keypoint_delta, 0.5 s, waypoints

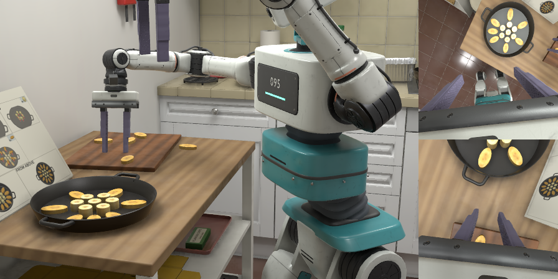R -277 469 1645, -2 97 -24, -100 0 7, 49. L -123 151 1293, 0 100 0, -37 0 93, 128. Base. Camera 556, 0 26 97, 100 1 0

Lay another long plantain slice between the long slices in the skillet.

R504503713485492464488492482 L500500500500500499500500499 B500500500
